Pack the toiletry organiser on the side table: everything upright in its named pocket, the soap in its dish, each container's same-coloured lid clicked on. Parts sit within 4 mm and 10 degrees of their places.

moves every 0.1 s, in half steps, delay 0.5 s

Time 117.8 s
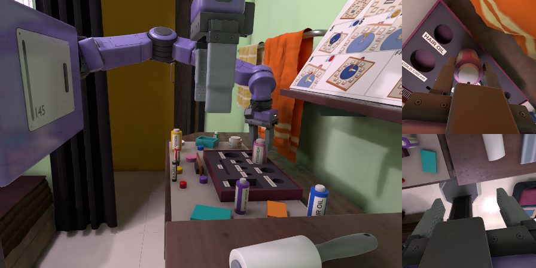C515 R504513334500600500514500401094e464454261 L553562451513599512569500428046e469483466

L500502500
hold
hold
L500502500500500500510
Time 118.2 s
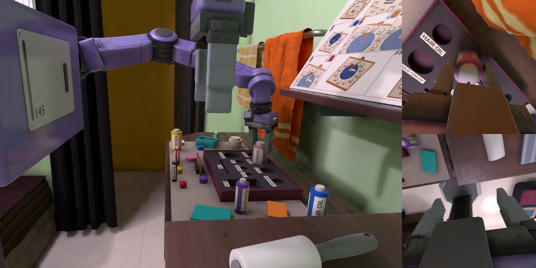C515 R504513334500600500514500401094e464454261 L553564451513599512569500428046e469484466

L500502500500500500508
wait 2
L500490500
L500474500
L498458495502502501500
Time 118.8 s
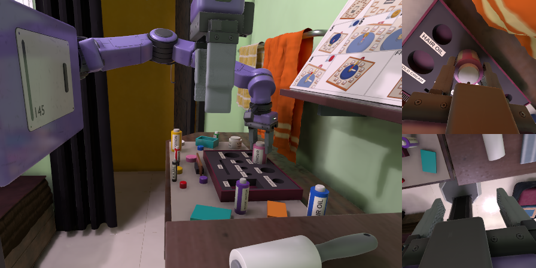C515 R504513334500600500514500401094e464454261 L553564451513599512569500428056e469484466

L494446489503506499500
L488444468504512495500
L478448442508522492500
L469460416510530487495
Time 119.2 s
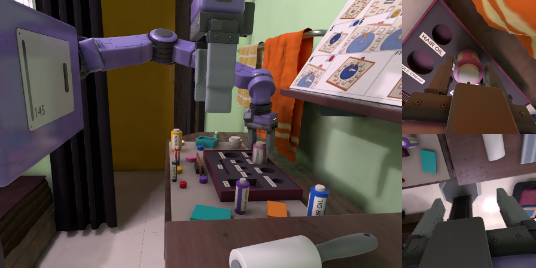C515 R504513334500600500514500401094e464454261 L553564451513598512569500428054e469484466

L464472399511536485500
L463480392510538483490
L462486389510540483500
L462490389508540482500
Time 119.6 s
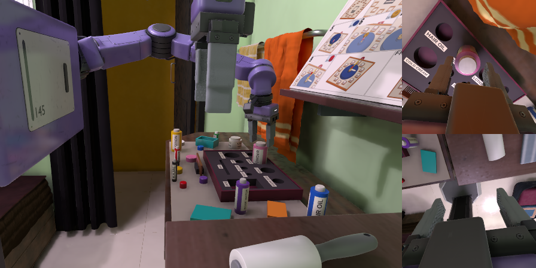C515 R504513334500600500514500401094e464454261 L553556449514598513567500426054e468480467

L460492388507540484500
L460494388505540483500
L460496388504540480500
L461498386503540479500
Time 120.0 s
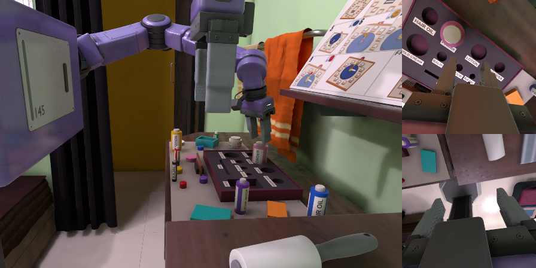C515 R504513334500600500514500401094e464454261 L547551434525596515551500414042e465473467

L459502386503540479500e516494470
L460510388502538481500
L463520396501536483500
L470528415500530485500
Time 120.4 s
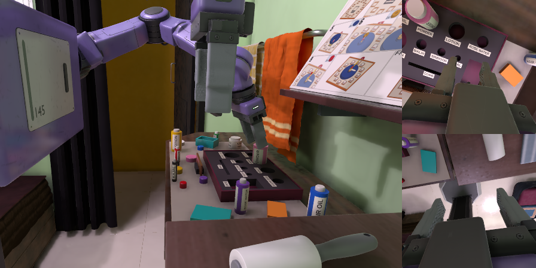C515 R504513334500600500514500401094e464454261 L541549415538592512530501405042e465469464

L479534443498520490500
L487530470498510495500
L496518489
hold
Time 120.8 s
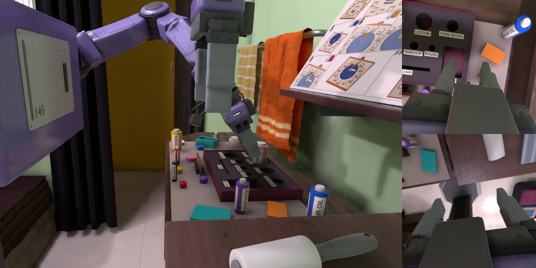C515 R504512334500600500514500401094e464454261 L535549398550587505509500400042e467467459

L500502500
hold
hold
L500508500
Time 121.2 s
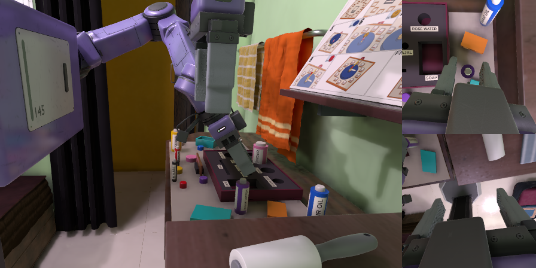C515 R504513334500600500514500401094e464454261 L530554384557582497493501400042e471468454

L500520500
L500544500
L500560500
L500554500
L500536500
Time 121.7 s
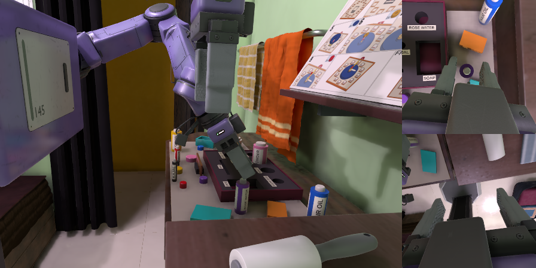C515 R504513334500600500514500401094e464454261 L530555383557582496493500400042e471469453

hold
hold
hold
L499500502500502500482
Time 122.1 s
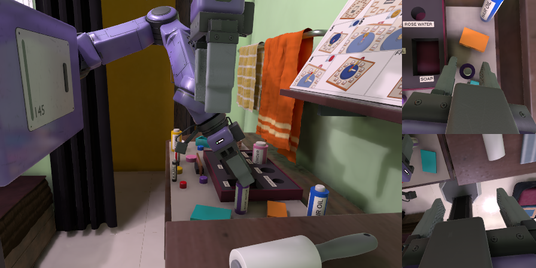C515 R504512334500600500514500401094e464454261 L530561383557582496493500400042e473472452

hold
hold
hold
L500496500
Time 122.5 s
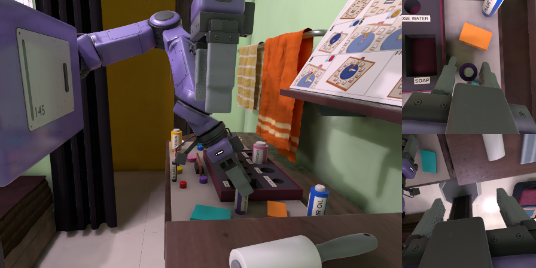C515 R504513334500600500514500401094e464454261 L530566383557582496493500400042e474474451

L500484500500500500494
L504466502500498500500
L514446513500496500500e483478519
L529434528500494500500
